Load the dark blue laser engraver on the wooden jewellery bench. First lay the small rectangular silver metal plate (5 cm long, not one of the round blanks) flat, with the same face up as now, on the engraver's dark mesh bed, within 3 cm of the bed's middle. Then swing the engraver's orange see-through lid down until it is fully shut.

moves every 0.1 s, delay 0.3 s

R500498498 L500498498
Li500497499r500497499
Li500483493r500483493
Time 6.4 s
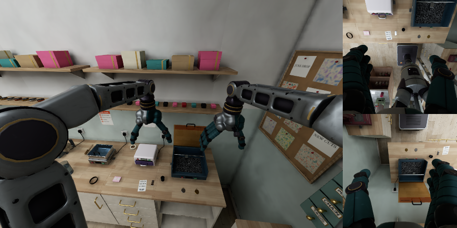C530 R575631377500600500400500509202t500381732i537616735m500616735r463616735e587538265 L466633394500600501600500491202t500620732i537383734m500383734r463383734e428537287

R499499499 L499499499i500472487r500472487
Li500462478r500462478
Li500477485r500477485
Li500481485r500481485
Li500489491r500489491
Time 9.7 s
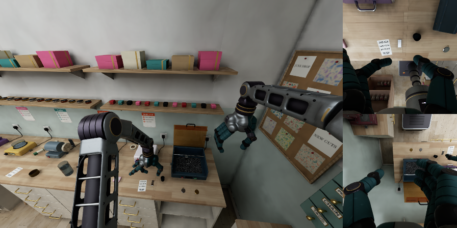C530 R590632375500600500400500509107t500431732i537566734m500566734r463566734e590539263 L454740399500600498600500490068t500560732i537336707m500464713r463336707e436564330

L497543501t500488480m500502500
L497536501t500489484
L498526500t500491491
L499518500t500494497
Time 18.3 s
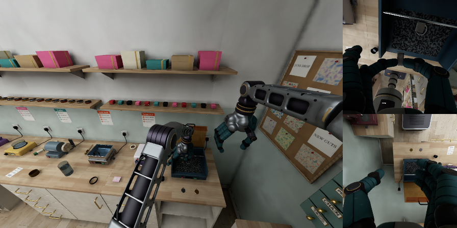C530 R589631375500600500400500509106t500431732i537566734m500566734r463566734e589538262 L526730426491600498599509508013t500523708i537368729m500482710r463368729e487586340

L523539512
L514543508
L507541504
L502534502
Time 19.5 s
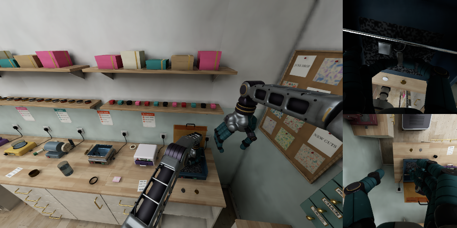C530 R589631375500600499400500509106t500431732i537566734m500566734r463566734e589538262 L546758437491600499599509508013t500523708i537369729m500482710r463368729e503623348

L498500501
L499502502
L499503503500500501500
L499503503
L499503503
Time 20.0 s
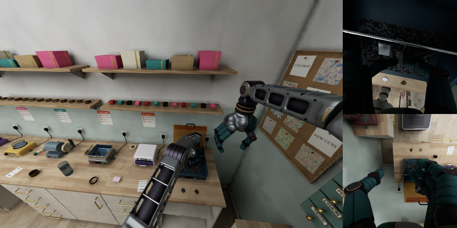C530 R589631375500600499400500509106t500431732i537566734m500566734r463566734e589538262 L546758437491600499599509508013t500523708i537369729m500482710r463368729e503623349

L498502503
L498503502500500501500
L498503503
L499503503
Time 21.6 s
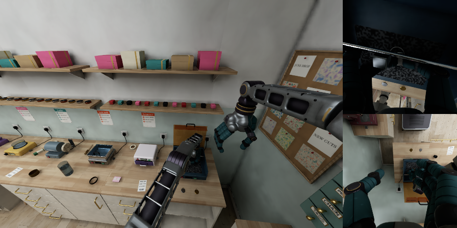C530 R589631375500600499400500509106t500431732i537566734m500566734r463566734e589538262 L546765442488599499599512508013t500523708i537369729m500482711r463368729e505639350

hold
R498498498502500500500 Lt500498499m500504498
R498498498504501500500 L499497498t500499500m500501500
R499498497506501500500 L499496498t500501500m500499500
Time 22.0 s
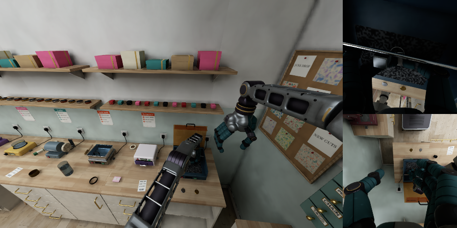C530 R589631375500600499400500509106t500431732i537566734m500566734r463566734e589538262 L546765442488599499599512508013t500523708i537369729m500482711r463368729e505638350

R499497497507501500500 L500495498t500502500m500498500
R499497497507501501500 L500493498t500503500m500497500
R498497497507501501500 L502490496t500506500i500489494m500494500r500489494
R499498497507501502500 L505483493i500480488m500493500r500479487
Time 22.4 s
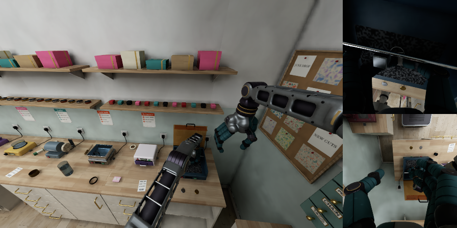C530 R589631375500600505400500510106t500431732i537566734m500566734r463566734e589538258 L546764442488599499599512508014t500523708i537369729m500481711r463368729e505638350

R499498497508502502500 L508474489i500479486r500479486
R499498497508502503500 L506461483i500480485r500482487
R499498496508503504500 L501452478i500486489r500486489
R499497497508503504500 L491448474i500490492r500490492
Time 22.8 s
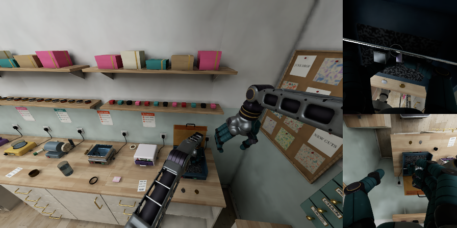C530 R589631374499599515401497511106t500431732i537566734m500566734r463566734e589536250 L548760440488599499599512508025t500528708i537355721m500475711r463355721e506635349

R499497497508503505500 L479452470i500494496r500494495e492440483
R498498498508504505500 L467459468
R499500498508505506500 L460466467
R497502503508505507500 L455474467
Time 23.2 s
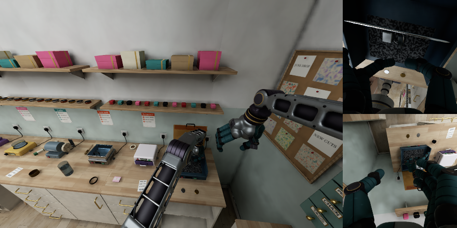C530 R589631375495597526402491515106t500431732i537566734m500566734r463566734e588535241 L547742432488599501599512508028t500530708i537338708m500473711r463338709e506612344

R493505508508506508500 L451479468
R489509514508507508500 L449484469
R488511518508508508500 L447488470
R485512521507509509500 L445491471
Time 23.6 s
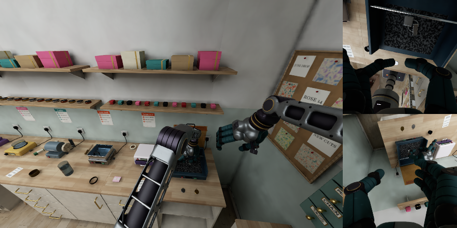C530 R588632376488592536404480520106t500431732i537566734m500566734r463566734e588535234 L532730419489599501599511508029t500530708i537336707m500473711r463336707e498585335

R484514523507510510500 L445493471
R482515526508511510500 L446494471e471480492
R481516527508512510500 L445495472
R479517530508512510500 L445496473
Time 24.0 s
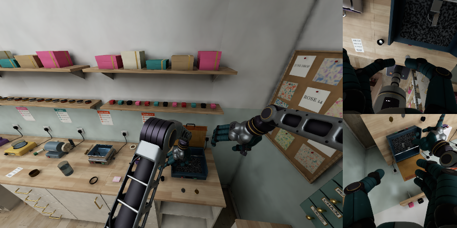C530 R584636383483588545409468528106t500431732i537566734m500566734r463566734e588535234 L514726409489599501599511508029t500530708i537336707m500473711r463336707e486569328

R478518532508513510500 L445498473
R477518534507514511500 L445499474
R476518534508514511500 L446499475
R475518535508514511500 L452499478
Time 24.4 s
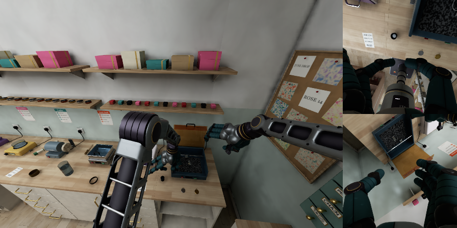C530 R577643395479580556421453538106t500431732i537566734m500566734r463566734e590536241 L493724398489599501599511508029t500530708i537336707m500473711r463336707e473559322

R474518535508515511500 L460499481
R474517536508515511500 L471499486
R474517536508515510500 L481499491
R474516535508515510500 L491499495
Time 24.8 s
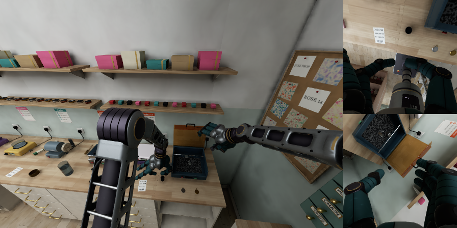C530 R569651410480572567438438548106t500431732i537566734m500566734r463566734e591537252 L472725388489599500599511508029t500530708i537336707m500473711r463336707e462553317

R474516534508515510500
R478516532507515509500
R477514531508514509500
R478512529508513508500
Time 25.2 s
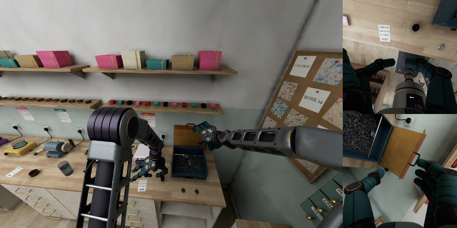C530 R560658426486562577460425553106t500431732i537566734m500566734r463566734e587539268 L463725384489599500599511508029t500530708i537336707m500473711r463336707e457551315

R480513526507513508500e478515544
R481510524507512508500
R482509521507512507500
R486508517507511506500
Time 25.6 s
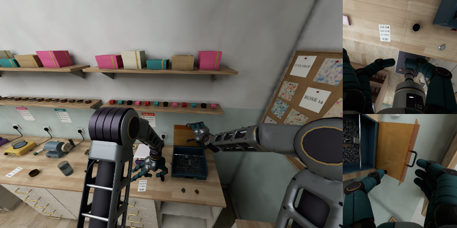C530 R551665441497552585484416551106t500431732i537566734m500566734r463566734e580543285 L463725384488599499599512508029t500530708i537336707m500473711r463336707e458551315

R488506513506509505500
R492503508505505503500
hold
hold
